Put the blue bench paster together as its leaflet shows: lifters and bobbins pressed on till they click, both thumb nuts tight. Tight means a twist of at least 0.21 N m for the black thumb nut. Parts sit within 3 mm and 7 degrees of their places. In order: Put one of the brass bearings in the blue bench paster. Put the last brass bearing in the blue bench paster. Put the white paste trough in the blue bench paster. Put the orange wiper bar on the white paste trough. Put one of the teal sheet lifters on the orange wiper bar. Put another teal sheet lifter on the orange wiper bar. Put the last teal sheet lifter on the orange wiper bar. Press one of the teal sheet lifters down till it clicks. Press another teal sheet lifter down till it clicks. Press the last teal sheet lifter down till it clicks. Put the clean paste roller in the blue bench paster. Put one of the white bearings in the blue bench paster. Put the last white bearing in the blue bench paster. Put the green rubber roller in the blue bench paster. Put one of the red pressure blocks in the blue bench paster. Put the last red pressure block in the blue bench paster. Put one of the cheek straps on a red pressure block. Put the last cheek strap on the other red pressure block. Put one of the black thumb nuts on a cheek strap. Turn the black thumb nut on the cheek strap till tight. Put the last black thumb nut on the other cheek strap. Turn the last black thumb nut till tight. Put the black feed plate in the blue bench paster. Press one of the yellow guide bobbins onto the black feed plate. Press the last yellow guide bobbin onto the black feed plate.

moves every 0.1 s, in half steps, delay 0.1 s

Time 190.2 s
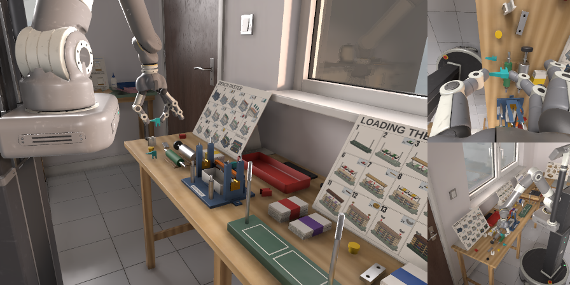C518 R445574539504600502588495546038t500468676i530600674m500529678r470600673e425432472

R601496469500498500500
R601498463
R598500456
R592500447
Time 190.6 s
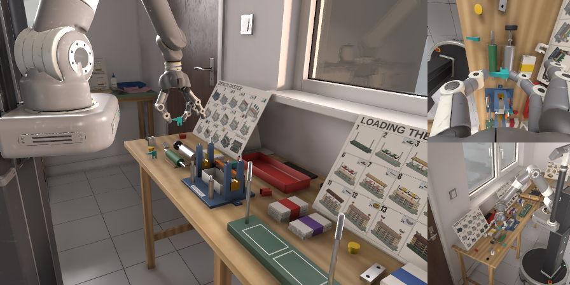C518 R470572531503600502588496547038t500468676i530600674m500529678r470600673e438432468

R585500439
R579500430
R575500423500498500500
R567500419
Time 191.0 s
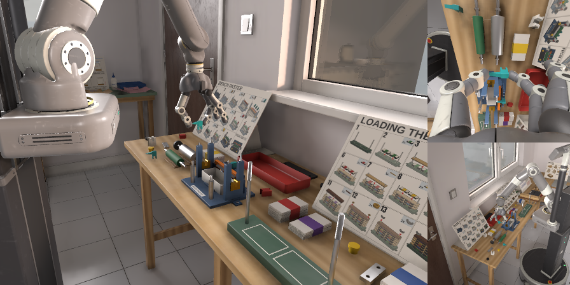C518 R489572517503600502588496548038t500468676i530600674m500529678r470600673e446430461

R562502414
R559506413
R556514414500500500500
R548534425
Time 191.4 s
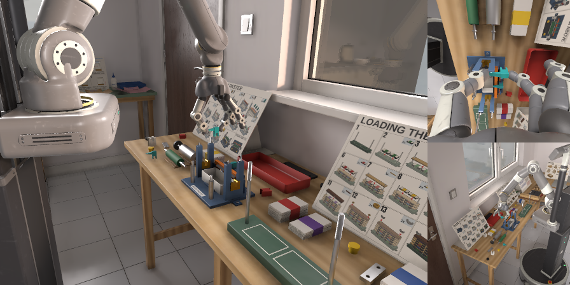C518 R501573500503600503588496548038t500468676i530600674m500529678r470600673e451429454

R535554442
R521560470500500498500
R506556491
R498542500e519524523
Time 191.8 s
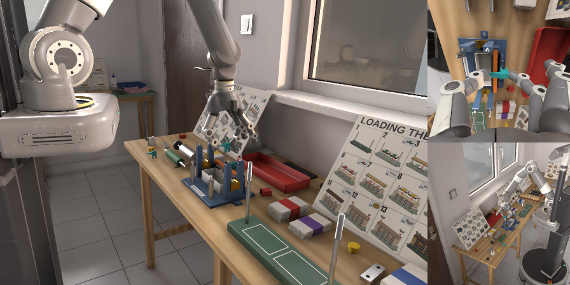C518 R509585487503600503587496548038t500468676i530600674m500529678r470600673e463434454

R498528502e511516517
R500514500e506508508
R500504498500500500500e503502503
hold
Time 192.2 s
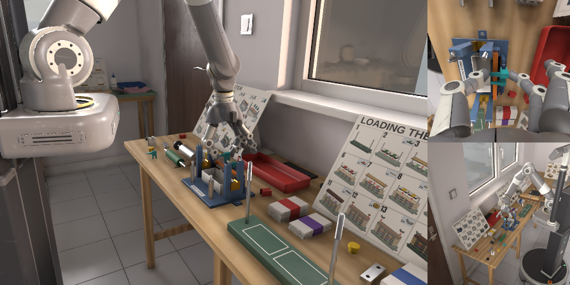C518 R509590487504600503587495548038t500468676i530600674m500529678r470600673e464437456

hold
hold
R500506500500498500500
R502512502498496500500
R502514502
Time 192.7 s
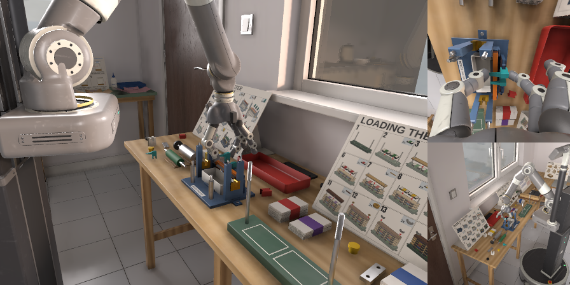C518 R509591487503600503587495549038t500468676i530600674m500529678r470600673e465437456

R500512500
R500512498
R500510500
R500506502
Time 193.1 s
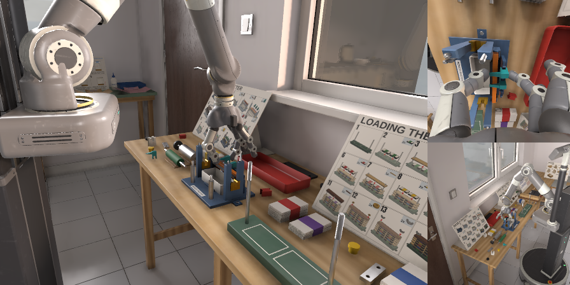C518 R509594487504600502586496550038t500468676i530600674m500529678r470600673e466439458

R500502500
hold
hold
hold
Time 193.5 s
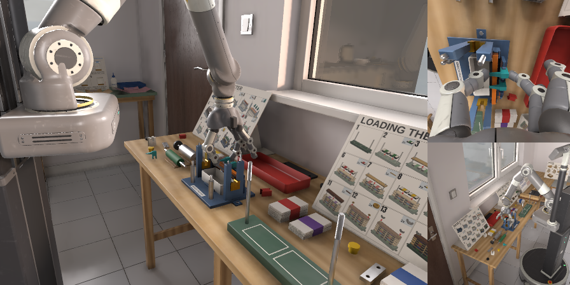C518 R509595487504600502586496550039t500468676i530600674m500530678r470600673e467439459

Rt500502499m500496499
Rt500499500m500499500
Rt500498500m500502500
R500500500500498500500t500497500m500503500
Rt500496500m500504500
Rt500495500i500507496m500506500r500507496
Ri500514491r500514492
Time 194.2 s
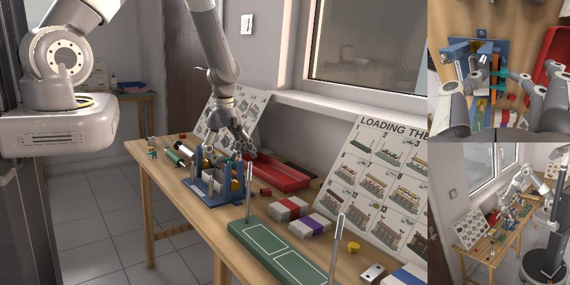C518 R509595488504600502586496551047t500463676i530601673m500534678r470602673e467439458

R500496500t500497500i500519488r500516490
R500482500i500517489r500514490
R498464500i500511492r500511491
R500438500i500506495r500508494
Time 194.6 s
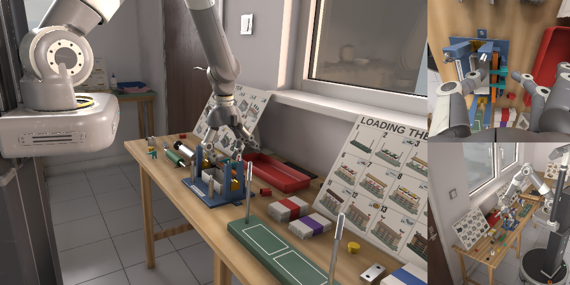C518 R509592488504600502586496551053t500461676i530620661m500537678r470618663e466438458

R495420503500502500500r500505496
R474422517498502500500i500502498
R447438533496502499500
R429466550492504498500
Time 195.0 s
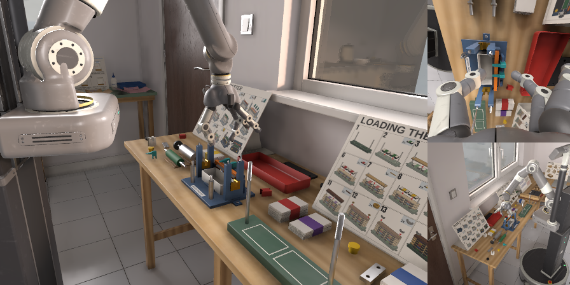C518 R505576490504600502587495550053t500461676i530624658m500537678r470624657e456430452

R420490556493504496500
R413502558493504496500
R413502558492504498500
R415500559492504498500
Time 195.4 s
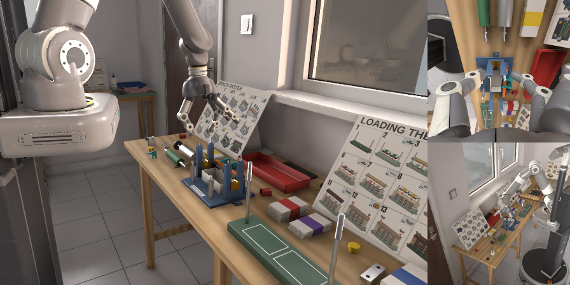C518 R485573504507600496588495547053t500461676i530624657m500537678r470624657e440427459

R415500557493504496500
R413500558495504497500
R413500558494504499500
R415500557494504499500
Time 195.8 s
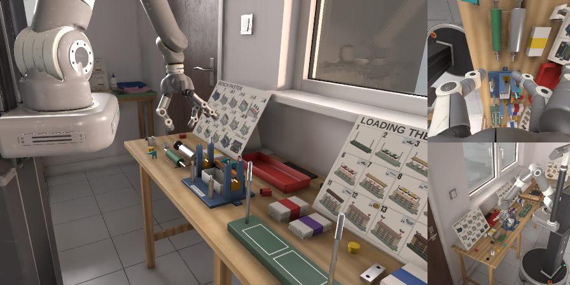C518 R468573515509599491590495544053t500461676i530624657m500537678r470624657e432428465

R415500559495504497500
R415500559495504497500
R418504555492504498500
R425524551494504499500e459534546
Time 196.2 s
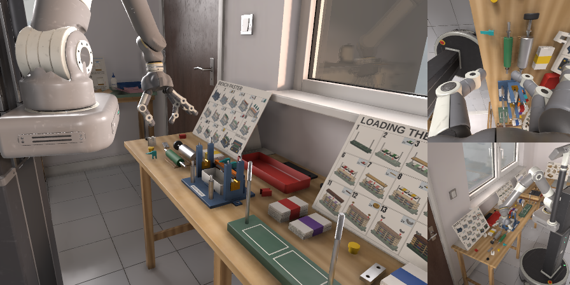C518 R449573528511598486591495541053t500461676i530624657m500537678r470624657e423432472

R435546543496502499500
R459568526
R488580510500500500500
R500574500
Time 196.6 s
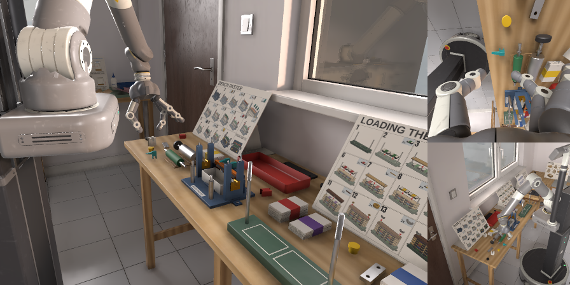C518 R437585536512598482592496540053t500461676i530624657m500537678r470624657e416441484

R500558500
R500540500
R502524498
R500512498
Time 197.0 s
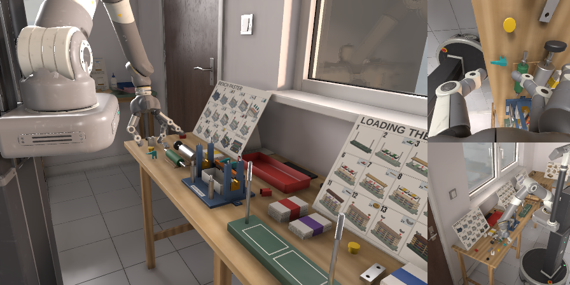C518 R437597536512598482592496540053t500461676i530624657m500537678r470624657e416449491

R500504500
hold
hold
hold
R500514500
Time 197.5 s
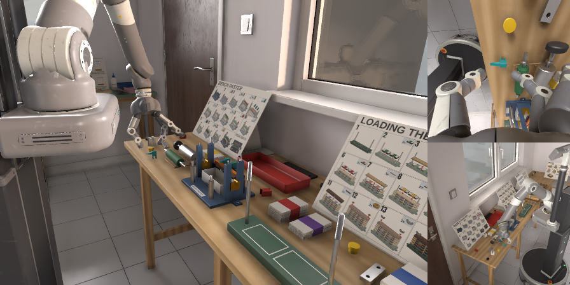C518 R438598536512598483592496540053t500461676i530624657m500537678r470624657e416450492

R500528502500498500500
R500536502
R500536500500498500500
R500528498
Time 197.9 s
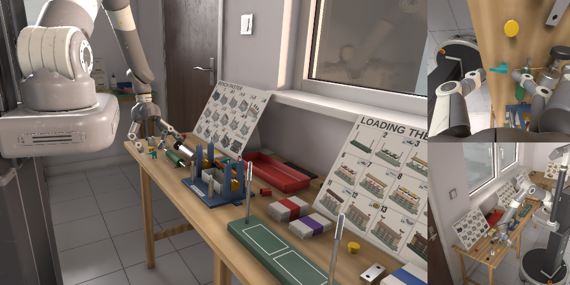C518 R437605536512598482591496541053t500461676i530624657m500537678r470624657e416455495

R500518500t500504500m500496500
R500510500t500512500m500488500
Rt500508500m500492500
Rt500503499i500497502m500495499r500498502
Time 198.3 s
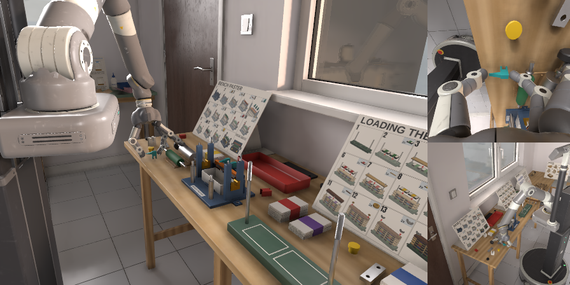C518 R438608536512598483591496541041t500466676i530625656m500531678r470624657e416457497

Rt500504499i500493506m500493498r500493506
Ri500493506
Rt500506499i500492506m500493498r500492506
Ri500492506r500492506
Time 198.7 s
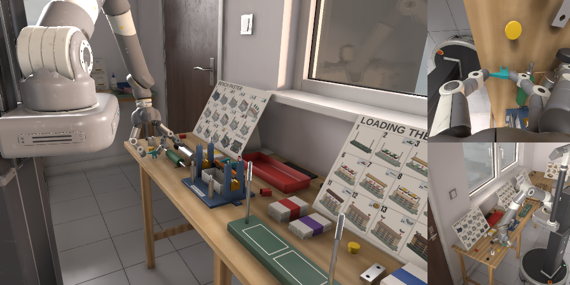C518 R438608536513598483591495541039t500468676i530619661m500529678r470620661e416457497

Ri500492506r500492506
Ri500492505r500492506
Ri500492505m500492498r500492506
Ri500492505r500492505
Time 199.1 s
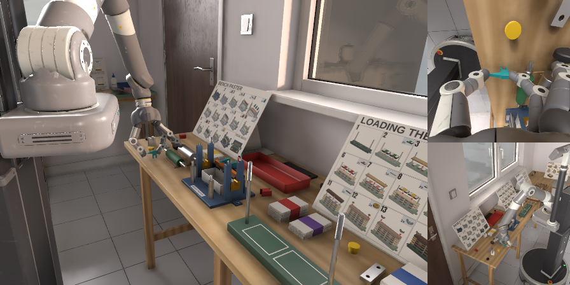C518 R438607536513598483591495541038t500468676i530610668m500530678r470616664e416457496

R500502500
R500494498i500494504r500492505
R500486498
R502478498t500504500i500497501m500494499r500492505
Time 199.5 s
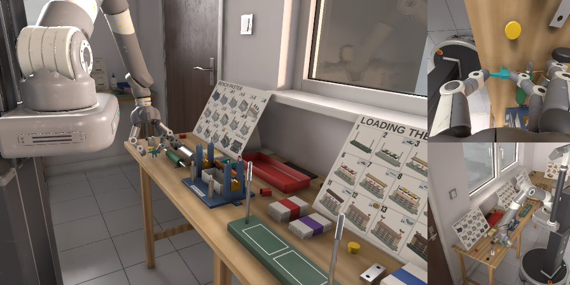C518 R437606536513598483591495541038t500468676i530602673m500530678r470609668e415456496

R500472498t500502499i500502499m500496499r500495503
R498474500i500506497r500499500
R500482500t500503499i500507496r500503498
Ri500505497r500505497
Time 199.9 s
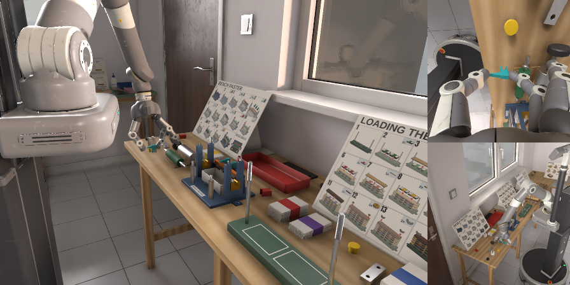C518 R437601536512598483591496541039t500468675i530605672m500530678r470604671e416452493

R500498500
Ri500503498m500495499
Ri500501499m500494499
R500496500t500504499i500499501m500493498r500498501
R500480500t500505499i500495503m500492498r500496503
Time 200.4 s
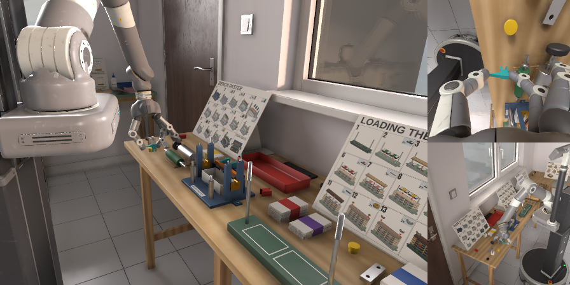C518 R438600536512598483591496541039t500468675i530609669m500530678r470609669e416452493

R500460498t500504500i500495503m500494499r500495503
R500434498t500505499m500493498
R503414497t500504499i500497501m500494499r500497502
R513410478i500499500m500495499r500500499
